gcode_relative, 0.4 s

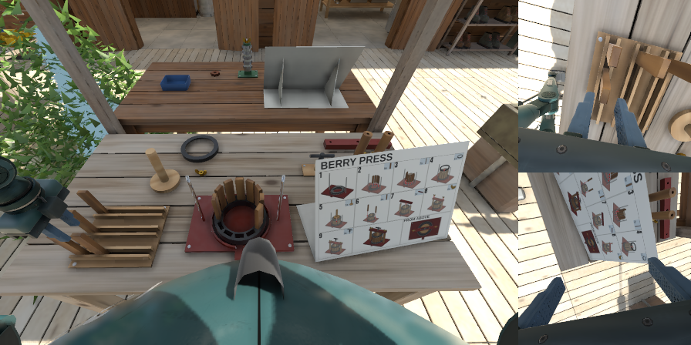R 337 -459 393, 35 1 -94, 93 7 35, 110. L 338 446 166, 0 0 -100, 100 1 0, 28. Base. Head 0 49. Camera 108 0 628, 66 0 -75, 0 -100 0

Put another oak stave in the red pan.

T2 G91 G1 X0.7 Y-0.7 Z-16.2 A0.0 B0.0 C-0.3 S27.8
